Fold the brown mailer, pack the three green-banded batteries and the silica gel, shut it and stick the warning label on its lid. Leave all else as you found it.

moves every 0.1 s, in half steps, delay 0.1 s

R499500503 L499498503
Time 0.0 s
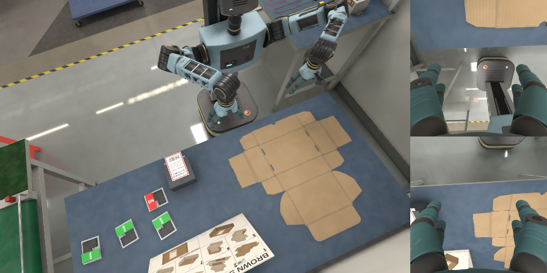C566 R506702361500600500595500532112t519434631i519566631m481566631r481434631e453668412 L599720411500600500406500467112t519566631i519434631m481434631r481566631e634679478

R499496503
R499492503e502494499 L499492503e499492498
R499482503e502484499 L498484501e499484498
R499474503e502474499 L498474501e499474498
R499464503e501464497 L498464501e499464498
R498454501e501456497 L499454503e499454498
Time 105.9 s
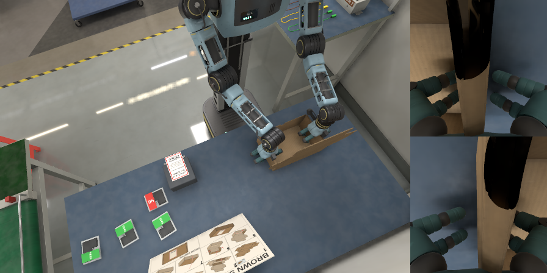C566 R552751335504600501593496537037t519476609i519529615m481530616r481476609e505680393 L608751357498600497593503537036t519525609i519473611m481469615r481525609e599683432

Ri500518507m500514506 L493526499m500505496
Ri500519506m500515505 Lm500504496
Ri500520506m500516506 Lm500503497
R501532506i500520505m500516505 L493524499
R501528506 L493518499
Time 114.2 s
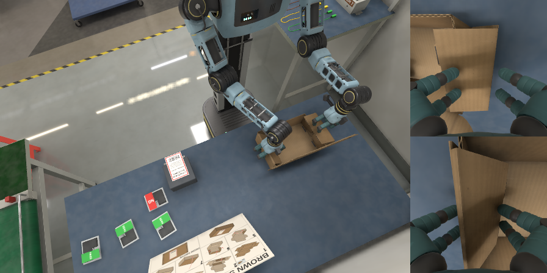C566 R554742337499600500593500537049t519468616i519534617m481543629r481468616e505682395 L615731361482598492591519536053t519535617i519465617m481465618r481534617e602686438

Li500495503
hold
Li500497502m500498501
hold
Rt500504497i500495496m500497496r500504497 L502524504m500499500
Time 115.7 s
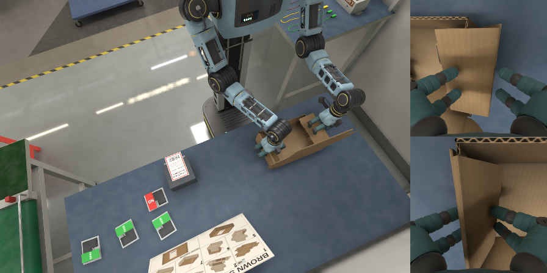C566 R554741338500600500594500535031t519475611i519523611m481531624r481476612e505683396 L610732360484598493592517536054t519535617i519464618m481466617r481534617e600686437

Rt500504497i500496497m500494493r500506496 L478512494
Rt500502498i500498498m500499495r500504497 L480512494
Ri500501499m500504497r500502497 L483510496
Rt500499500i500503501m500504499r500500499
Ri500503501m500504500
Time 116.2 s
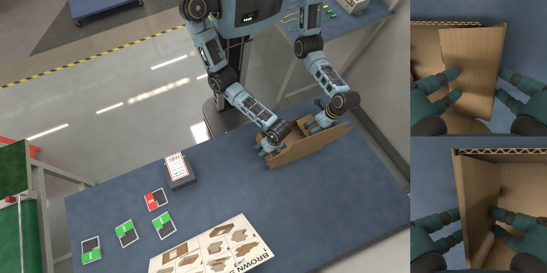C566 R554742338500600500594500535028t519477609i519521609m481529618r481477610e504683396 L607733358485599493592517536052t519535617i519466617m481466617r481534617e598686437

Rt500499500i500503501m500503500r500500499
Rr500500499 Li500496502
Rm500502500 Li500496503
Rm500502500r500501500 Li500495503
Rr500501500
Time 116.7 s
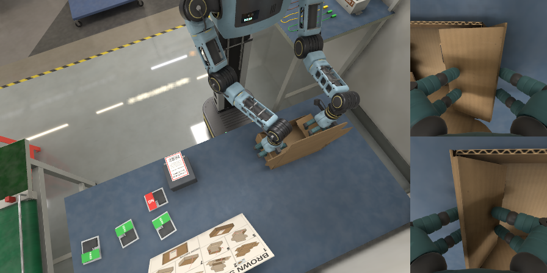C566 R554741338500600500594500535033t519474610i519524609m481533618r481474610e504683396 L606733358485599493592517536052t519535617i519466617m481466617r481534617e598686437

Rr500502500
R498510501t500505498i500494498m500491498r500508497
R496524500t500510495i500486493m500481493r500516492
R491534500498500505500t500511494i500485491m500479491r500517490
R491542500495500513500t500511494i500486491m500481486r500516490 Li500496502
R496538500494500516500t500512494i500488493m500488486r500516493 Li500496502
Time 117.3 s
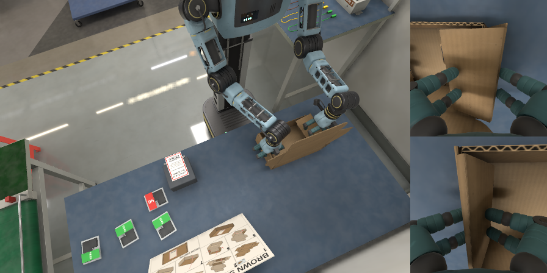C566 R553744338499600500594501535015t519482607i519513604m481516611r481483605e504683396 L606733358485599493592517536054t519535617i519465618m481466617r481534617e598686436

R498530501495500518500t500512494i500491497m500493490r500514496
R501520502t500510494i500493498m500498496r500513497 Lr500501501
R502518504i500493498m500498498r500512495 Li500498501
R502516504500498500500t500508495m500497498r500512495
R502516504504498494500i500492497
